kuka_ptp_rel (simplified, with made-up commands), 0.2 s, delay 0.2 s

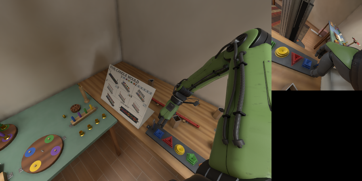R joints -60 131 98 44 32, 379 -316 906, 6 3 -100, -32 95 1, 54, tips 15 12 125, 24 81 125, 7 81 126, -10 40 66. Torso joints 720. Base. Camera 127 -31 1480, 67 -27 -69, -37 -93 0

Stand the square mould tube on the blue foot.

PTP_REL {A1 -0.35, A2 -3.39, A3 -5.08, A4 2.62, A5 3.64}
GRIP(54.5)
